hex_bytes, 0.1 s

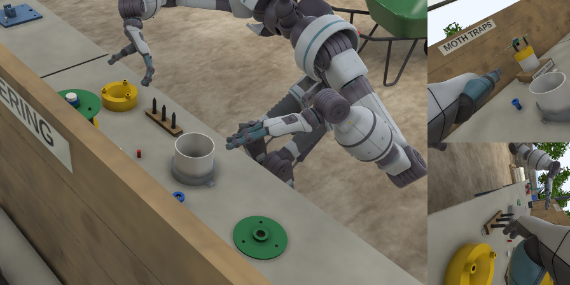R -240 1050 1630, -45 74 -50, 79 6 -62, 119, tips 21 -32 141, 30 148 142, 6 148 142. L 212 985 1137, -38 91 -15, 85 41 34, 34, tips 72 -128 92, 37 -174 124, 6 -190 126. Camera 1159, 5 64 77, 100 -8 0

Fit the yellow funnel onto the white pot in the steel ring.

80B8068157AC86C7F80008008008008008008008008008008038027FD800800800B6D800800800800800800800800800
